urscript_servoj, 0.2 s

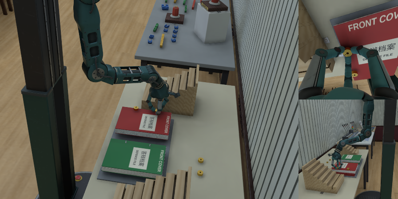R joints -34 -2 83 13 -43 161, 351 205 816, -2 0 -100, -68 -73 1, 18, tips 0 -19 151, 14 8 151, -14 8 151. Torso joints 832. Base. Camera 484 -1265 1900, -10 82 -57, 99 16 6
servoj([-0.5940, -0.0419, 1.4537, 0.2220, -0.7506, 2.8120])
rq_move(224)
set_thumb([0.000, -0.019, 0.151])
set_index([0.014, 0.008, 0.151])
set_middle([-0.014, 0.008, 0.151])
set_torso([0.832])
set_base([0.000, 0.000, 0.0000])

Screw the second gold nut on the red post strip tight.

servoj([-0.6260, -0.0493, 1.4669, 0.1234, -0.7282, 2.9475])
rq_move(250)
set_thumb([0.000, -0.007, 0.145])
set_index([-0.001, -0.001, 0.142])
set_middle([0.000, 0.000, 0.142])
set_base([0.000, 0.000, -0.0001])
